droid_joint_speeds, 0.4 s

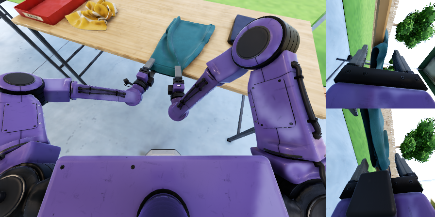R joints 117 -5 29 118 -21 116 -151, 538 -70 -2, 100 -1 -3, 3 -1 100, 79. L joints 89 38 57 112 -52 70 -164, 593 57 -2, 92 -38 -3, 3 -1 100, 71. Torso joints 589. Base. Head 0 64. Camera 112 0 483, 44 0 -90, 0 -100 0

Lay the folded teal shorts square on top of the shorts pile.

[0.00, 0.01, 0.01, -0.02, 0.01, -0.03, -0.01, 0.33, 0.12, -0.08, -0.13, -0.02, 0.03, 0.05, 0.09, 0.33, 0.000, 0.000, 0.000, 0.000, 0.00, 0.00]
